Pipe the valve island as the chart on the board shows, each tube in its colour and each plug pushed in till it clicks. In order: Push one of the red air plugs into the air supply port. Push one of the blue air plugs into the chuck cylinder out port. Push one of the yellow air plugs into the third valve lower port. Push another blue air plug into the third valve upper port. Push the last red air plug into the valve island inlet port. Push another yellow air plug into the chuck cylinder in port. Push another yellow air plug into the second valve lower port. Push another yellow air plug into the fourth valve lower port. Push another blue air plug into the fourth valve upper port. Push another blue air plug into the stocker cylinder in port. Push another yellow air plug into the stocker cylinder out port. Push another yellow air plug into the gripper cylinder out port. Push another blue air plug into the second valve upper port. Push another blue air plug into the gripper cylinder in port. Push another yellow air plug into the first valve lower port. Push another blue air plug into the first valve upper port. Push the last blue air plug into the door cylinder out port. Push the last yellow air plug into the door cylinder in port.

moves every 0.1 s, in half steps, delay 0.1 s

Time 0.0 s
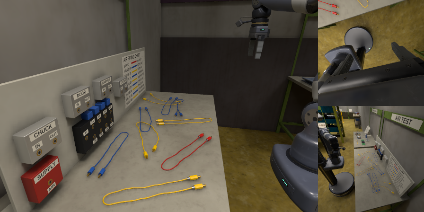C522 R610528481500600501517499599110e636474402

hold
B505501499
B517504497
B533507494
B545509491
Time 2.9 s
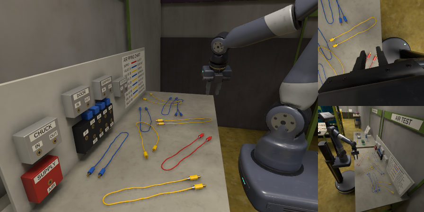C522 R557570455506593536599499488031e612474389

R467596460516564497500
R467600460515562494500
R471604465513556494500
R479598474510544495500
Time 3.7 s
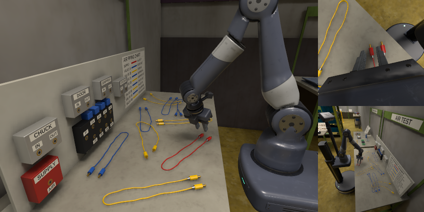C522 R548604445533586538577499436031e570482407

hold
R500498500
hold
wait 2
R500518506500504500500
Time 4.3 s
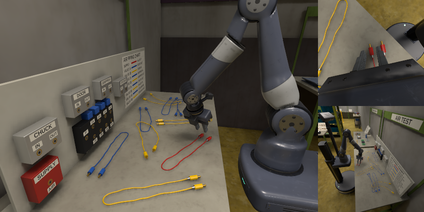C522 R548604445533587538577499436031e570482407

R499538508500508500500
R500544506
R501536503499502502500
R502520501
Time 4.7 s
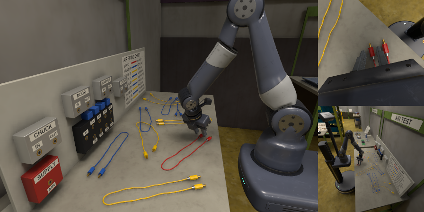C522 R548612446534587537574499433031e563486411

R500504500500500500500
hold
R500500500500500500470
R502500501
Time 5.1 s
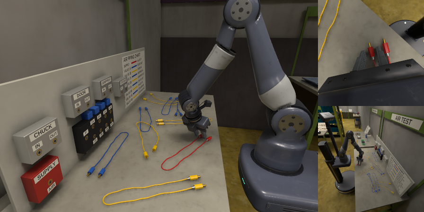C522 R548613446534587537574499433023e562487411

hold
hold
hold
hold
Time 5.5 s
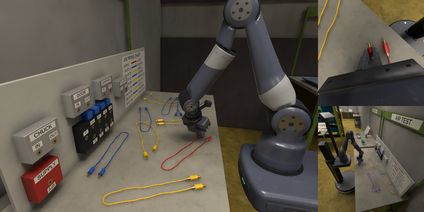C522 R548613446534587537574499433013e562487411

R500496500
R500476500
R502454501
R502446501
R502454501
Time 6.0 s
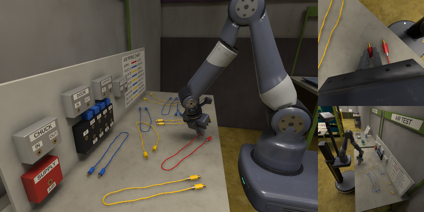C522 R548605446534587537574500433013e569483408

R500472500
hold
hold
hold
